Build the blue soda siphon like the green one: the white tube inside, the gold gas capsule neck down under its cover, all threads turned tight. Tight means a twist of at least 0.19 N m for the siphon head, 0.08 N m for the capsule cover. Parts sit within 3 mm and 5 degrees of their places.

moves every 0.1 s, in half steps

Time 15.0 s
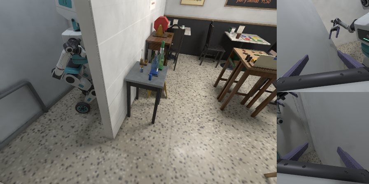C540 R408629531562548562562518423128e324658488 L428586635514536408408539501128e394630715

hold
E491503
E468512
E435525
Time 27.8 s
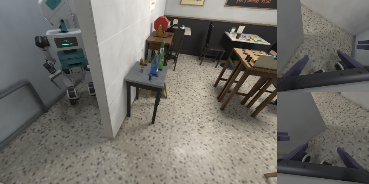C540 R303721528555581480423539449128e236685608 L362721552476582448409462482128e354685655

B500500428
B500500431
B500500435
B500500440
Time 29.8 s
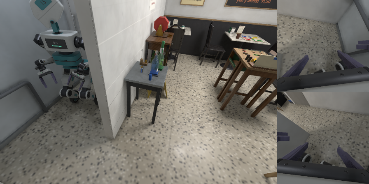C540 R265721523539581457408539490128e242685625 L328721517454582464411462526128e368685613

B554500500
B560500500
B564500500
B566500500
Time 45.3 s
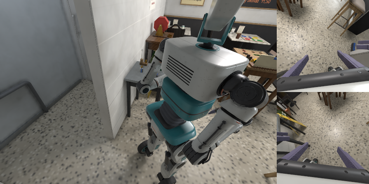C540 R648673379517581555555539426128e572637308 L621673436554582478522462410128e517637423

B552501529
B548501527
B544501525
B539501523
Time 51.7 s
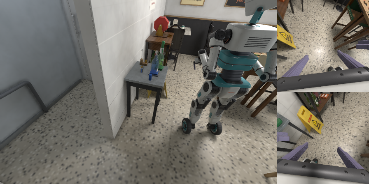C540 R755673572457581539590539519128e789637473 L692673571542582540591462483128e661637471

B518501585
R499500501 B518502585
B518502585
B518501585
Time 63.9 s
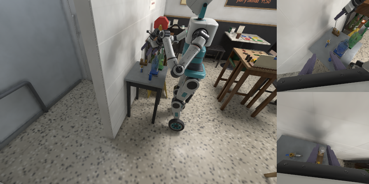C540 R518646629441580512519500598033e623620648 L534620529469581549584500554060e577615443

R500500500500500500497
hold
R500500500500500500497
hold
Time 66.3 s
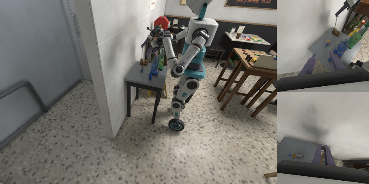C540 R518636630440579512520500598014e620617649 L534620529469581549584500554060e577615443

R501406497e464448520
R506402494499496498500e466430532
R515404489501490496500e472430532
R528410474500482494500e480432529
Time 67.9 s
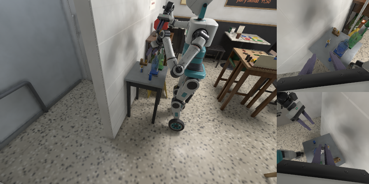C540 R552585579459582459430501572013e606577660 L534620528469581549584500554060e577615443

R516496432495474506500
R512498452495482506500
R507500470497488503500
R503500489
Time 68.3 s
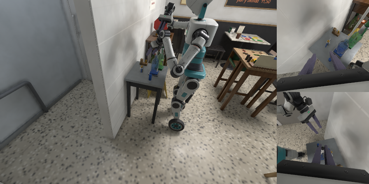C540 R555585570462580453422500563013e602579656 L534620529469581549584500554060e577615443

R501500497
hold
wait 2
R499500498
R501504496
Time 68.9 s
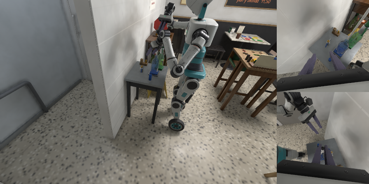C540 R555585569462580453422500563013e602579656 L534620529469581549584500554060e577615443

R501508496
R501514496
R501522496
R499526498
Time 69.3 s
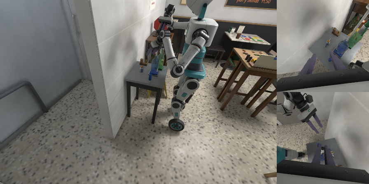C540 R555589568462580453422500563013e603581656 L534620529469581549584500554060e577615443

R500522500
R500516500
R500510500
hold
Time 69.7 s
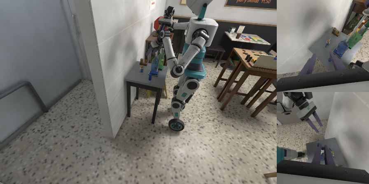C540 R555592568462580453422500563013e604583656 L534620529469581549584500554060e577615443

hold
hold
R500520500
R500544500
R500572500
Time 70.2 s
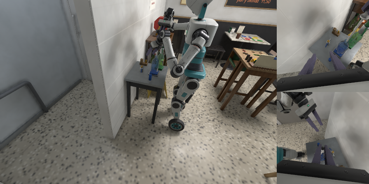C540 R555596568462580453422500563013e605586657 L534620529469581549584500554060e577615443

R500590500
R500598500
R500598500
R500600500
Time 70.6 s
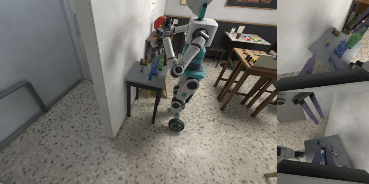C540 R555617568462579453422500563013e613598659 L534620529469581549584500554060e577615443

R499596498
R500584500
R500568500
R500544500
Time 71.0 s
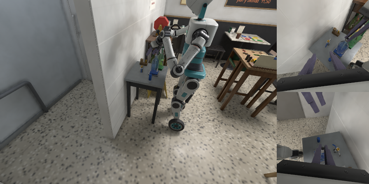C540 R555636568462579452422500563013e621607659 L534620529469581549584500554060e577615443

R500524500
R498520501
hold
hold
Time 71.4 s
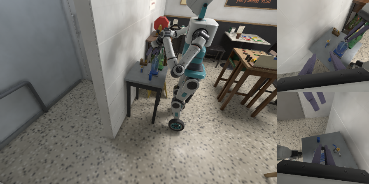C540 R555637568461578452422500563013e622607659 L534620529468581549584500554060e577615443

R500510500503500497490
R500504500503500497535
R500502500
hold
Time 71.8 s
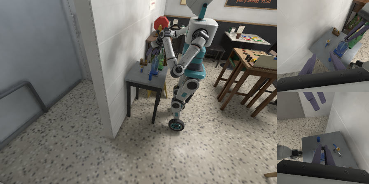C540 R555637568462579453422500563014e621607659 L534620529469581549584500554060e577615443

hold
R498498501500500500500
hold
hold
hold
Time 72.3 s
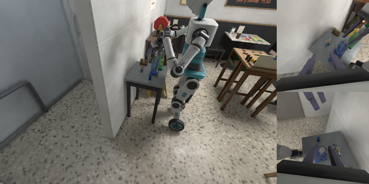C540 R554637568462579453422500562048e621607659 L534620529469581549584500554060e577615443

R500492500 L498508507497502499512
R500480500 L497518516494504500500
R499462503 L492530528489508499500
R499448504500502500512 L488544542483514499500
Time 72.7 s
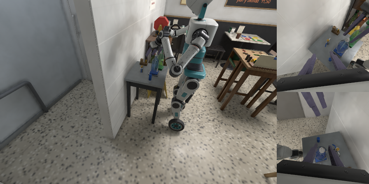C540 R554634568462580453422500563048e619605659 L533623531470583547586502552061e574616447

R497438518500506500500 L484558555479518500500
R494432533501508497500 L483570564477520499500
R492436553501512497500 L481574571474524498500
R489446571501518497500 L479576574473526496500
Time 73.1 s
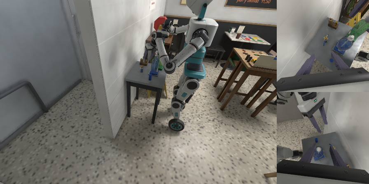C540 R553618576460580456426500568060e617598662 L529639546478591535593509535072e565617462

R489456585501522497500 L481576573473526496500
R490466593501526497500 L481576573475526495500e478498595
R497478595501526497500 L481576573477526493500
R507492594501526497500 L481576573477526493500
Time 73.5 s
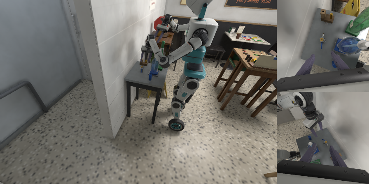C540 R551611596454581465440501580060e626591669 L525656562489598519599509514072e559615483

R522508589502526499500 L481574571479526492500
R534520586503526501500 L482570569481524492500
R541528583501526502500 L483560560485520492500
R546532578500526500500 L487548550489518493500
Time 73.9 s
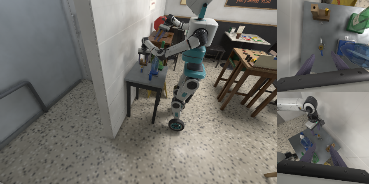C540 R557613613448581474455500589060e647588677 L521669575497600505600503497072e557609507

R541530563500520500500 L492534534492512496500
R530524549501516502500 L496520520496508499500
R522516535501512502500 L497510509
R513510521500506500500 L499504504502500499500
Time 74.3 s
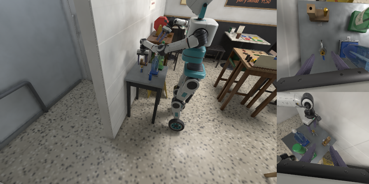C540 R565620626444581482470500595060e665580679 L519676581500600499599500488072e559604518

R505506509
hold
hold
hold
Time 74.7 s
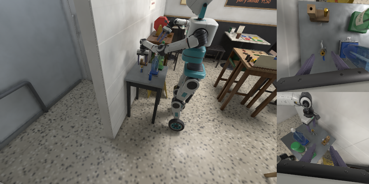C540 R566620628444581483470500595060e667579679 L519676581500600500599500488072e559605518

L498514501
L498528501
L500546500
L500558500
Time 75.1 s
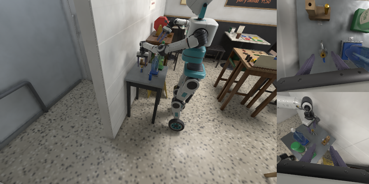C540 R566620628444581483470500595060e667579679 L519684581500600500599500488072e561605519

L500560500
L498550501
L501536502
L501522502
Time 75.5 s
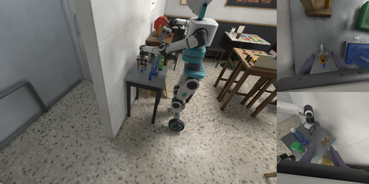C540 R566620628444581483470500595060e667579679 L519693581500600500599500488072e564606524

L498510501
hold
L500500500
L500500500500500500460
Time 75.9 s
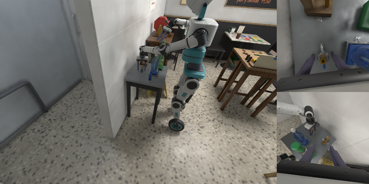C540 R566620628444581483470500595060e667579679 L519694581500600500599500488072e564606525

L500500500500500500460
L501498502500500500460
L500500500
L500500500500500500460
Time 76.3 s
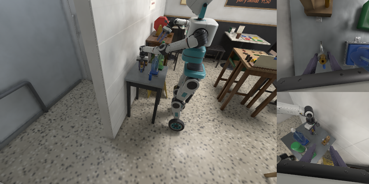C540 R566620628444581483470500595060e667579679 L519694581500600500599500488043e564606525

L500500500500500500460
L500500500500500500490
L500500500500500500490
L500500500500500500490
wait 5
L500492500
L500480500
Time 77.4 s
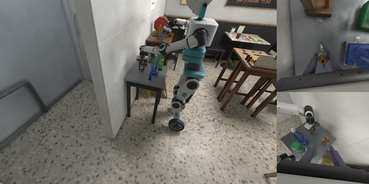C540 R566620628444581483470500595060e667579679 L519693581500600500599500488043e564606525

L502460499
L504442499500498500500
L511424496500494500500e482504464
L519410494500490500500e483504466
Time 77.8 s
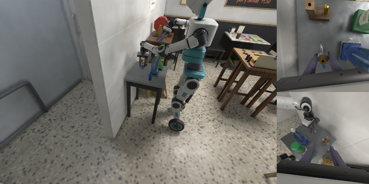C540 R566620628444581483470500595060e667579679 L521679581500600500600500491043e561607518

L527404492499486498500
L535402491499482498500
L539402490499480498500
L541402489499478498500e473466475
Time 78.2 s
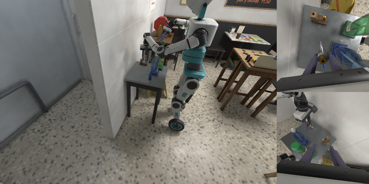C540 R566620628444581483470500595060e667579679 L528658579500600501600500505043e557606511

L544402488499478498500e464448474
L548404487497478499500e465438475
L553408487499478498500e468434479
L556412486499478498500e471428480
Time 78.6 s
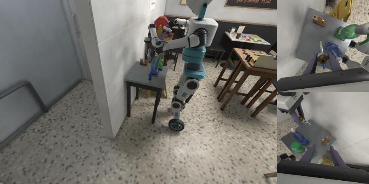C540 R566620628444581483470500595060e667579679 L539637576499600501598501522043e550594505

L564418484499478498500e475428481
L566428483499478498500e481432481
L560452485499478498500e487442485
L550476486499480498500e492460488
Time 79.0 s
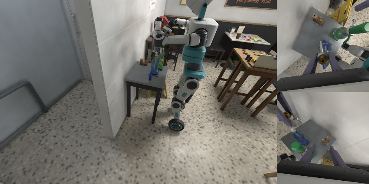C540 R566620628444581483470500595060e667579679 L552625572499600500593501537043e545579500

L537498490499482498500e496476493
L526510496501486497500e498488492
L512516498499490498500e499494496
L504516501499494498500e499494498
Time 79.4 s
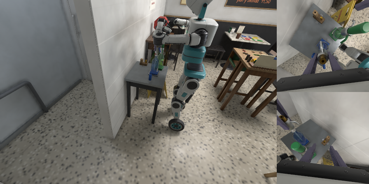C540 R566620628444581483470500595060e666579679 L557627571500600500589501546043e545576499

L500510500
L500502500
L500500500
hold
hold
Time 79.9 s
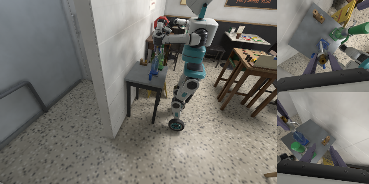C540 R566620628444581483470500595060e667579679 L557628571500600500589500546043e545576498

L500502500
L501506502e498490494
L501520502e498486492
L501532502e499496496
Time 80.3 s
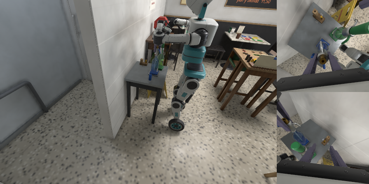C540 R566620628444581483470500595060e667579679 L557631571500600500589500546043e544574498

L500532500
L500522500500498500500
R500498500 L502512499500484500500
L502504499501470502500
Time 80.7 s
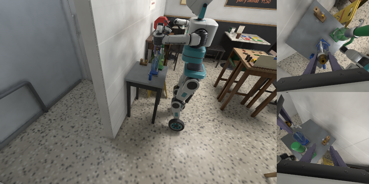C540 R566620628444581483470500595060e666579679 L557636571500600500585500553043e544576498

L501500502500466500500
L499500503500464500500
L496500501502464499500
L497500499502464499500
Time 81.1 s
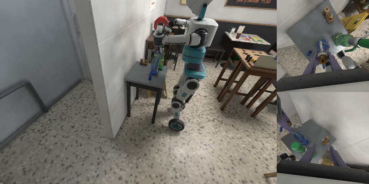C540 R566620628444581483470500595060e666579679 L557636571500600500567500574043e544577498

L499500496500464500500
L501502497500468500500
L502502499500480500500
L501504502
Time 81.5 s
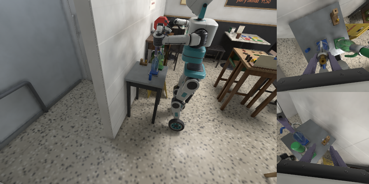C540 R566620628444581483470500595060e667579679 L557636571500600500551500586043e544577497

hold
hold
hold
L500508500
L500516500500508500500
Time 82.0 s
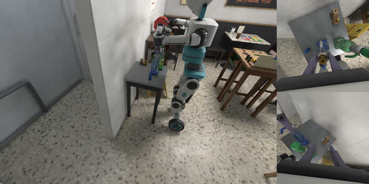C540 R566620628444581483470500595060e666579679 L557637571500600500551500586043e545578497

L500512500500546500500
L500502500500586500500
L500500500500604500500
L501500502500608500500
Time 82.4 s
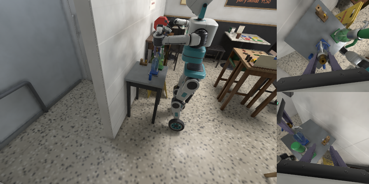C540 R566620628444581483470500595060e666579679 L557639571500600500588500547043e544578497

L501500502501608502500
L501500502501608502500
L500500500500608500500
L500500500500610500500
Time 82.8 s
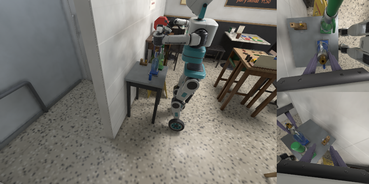C540 R566620628444581483470500595060e666579679 L557639571500600500595500468043e544576497

L500500500501610502500
L500500500500608500500
L500500500500608500500
L502500499500608500500
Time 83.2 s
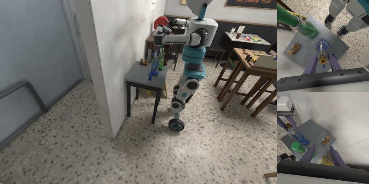C540 R566620628444581483470500595060e666579679 L557639571500600500540500408043e544575497

L502500499500608500500
L500500500500608500500
L500500500500610500500
L500500500500610500500
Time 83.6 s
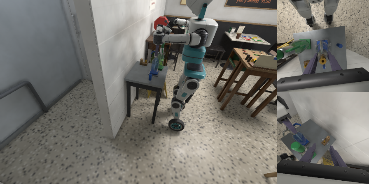C540 R566620628444581483470500595060e667579679 L557639571500600500460500408043e544574497

L501500497500608500500
L501500497500608500500
L499500498500608500500
L500500500500600500500
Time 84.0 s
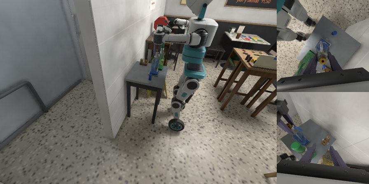C540 R566620628444581483470500595060e666579679 L557639571500600500406500467043e544573497

L500500500500562500500
L500500500500522500500
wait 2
L499500498500500500521
hold
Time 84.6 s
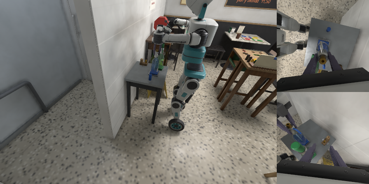C540 R566620628444581483470500595060e667579679 L557639571500600500400500494043e544573497

hold
hold
hold
hold
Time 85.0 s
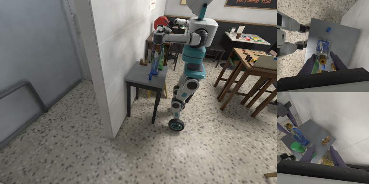C540 R566620628444581483470500595060e666579679 L557639571500600500400500494064e544573497

L501480502500492500500
L500442500500476500500
L500432500500450500500
L500456500500418500500
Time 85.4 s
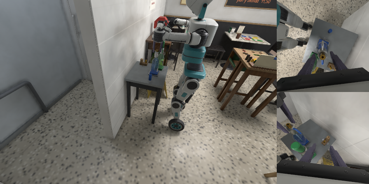C540 R566620628444581483470500595060e666579679 L557630571500600500403500475064e544568497

L500482500500398500500
L500494500500392500500
L500498500500390500500
L500500500500390500500
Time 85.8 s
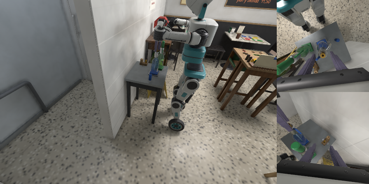C540 R566620628444581483470500595060e666579679 L557627571499600500451500413064e544567497

L500500500502392499500
L500500500502392499500
L499500498501392497500
L500500500499392498500
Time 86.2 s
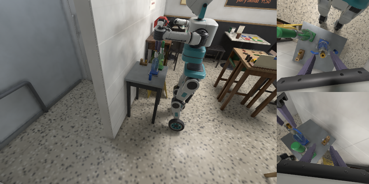C540 R566620628444581483470500595060e666579679 L557627571500600500531500405064e544566497

L500500500500390500500
L500500500500390500500
L500500500500392500500
L500500500500392500500e500492500
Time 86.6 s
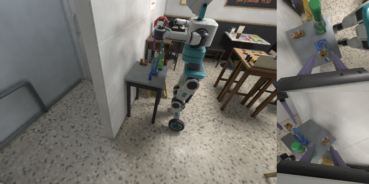C540 R566620628444581483470500595060e666579679 L557627571500600500591500458064e544566497

L500500500500392500500
L500500500500390500500
L500502500500390500500
L500500500501392502500
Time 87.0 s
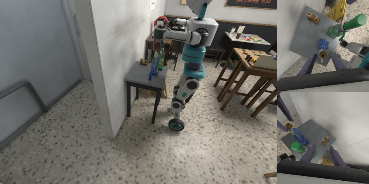C540 R566620628444581483470500595060e667578679 L557627571500600500592500539064e544565497

L500500500501392502500
L500500500500392500500
L500500500502392499500
L500500500502390499500e501486496
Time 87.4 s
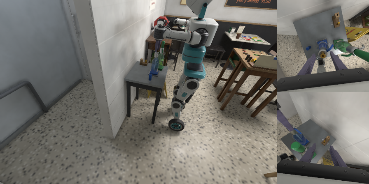C540 R566620628444581483470500595060e667578679 L557627571500600500534500594064e544564497

L500500500500390500500
L500500500500392500500
R500500500 L500502500500392500500
L499510498500390500500
